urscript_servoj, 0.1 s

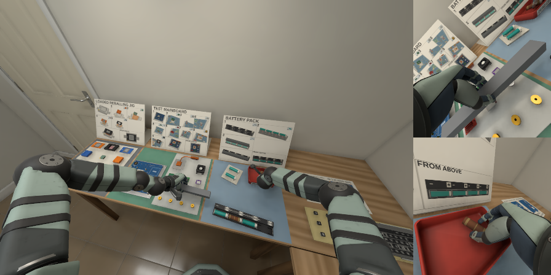R joints 76 34 65 72 44 50 20, 610 -325 20, 44 7 -90, 37 -92 11, 14, tips 13 21 105, 13 57 106, 5 38 53, -8 36 48. L joints 102 41 39 113 8 28 -51, 485 134 86, 0 -19 -98, -95 30 -6, 24, tips 13 -17 104, 18 -54 106, 4 -54 105, -11 -53 103. Torso joints 806. Base. Camera 139 3 745, 74 3 -67, 4 -100 0
servoj([1.3243, 0.6006, 1.1305, 1.2527, 0.7690, 0.8719, 0.3562]) # right
rq_move(210) # right
set_thumb([0.013, 0.021, 0.105]) # right
set_index([0.013, 0.057, 0.106]) # right
set_middle([0.005, 0.038, 0.053]) # right
set_ring([-0.008, 0.036, 0.048]) # right
servoj([1.7773, 0.7176, 0.6801, 1.9767, 0.1477, 0.4971, -0.8984]) # left
rq_move(179) # left
set_thumb([0.013, -0.017, 0.104]) # left
set_index([0.018, -0.054, 0.106]) # left
set_middle([0.004, -0.054, 0.105]) # left
set_ring([-0.011, -0.053, 0.103]) # left
set_torso([0.806])
set_base([0.000, 0.000, 0.0000])

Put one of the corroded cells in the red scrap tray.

servoj([1.3389, 0.6120, 1.1399, 1.2751, 0.7936, 0.8766, 0.3641]) # right
rq_move(213) # right
set_thumb([0.013, 0.020, 0.105]) # right
set_middle([0.005, 0.036, 0.060]) # right
set_ring([-0.008, 0.035, 0.053]) # right
rq_move(226) # left
set_thumb([0.015, -0.052, 0.091]) # left
set_index([0.018, -0.037, 0.100]) # left
set_middle([0.003, -0.044, 0.101]) # left
set_ring([-0.010, -0.048, 0.101]) # left
set_base([0.000, 0.000, 0.0001])
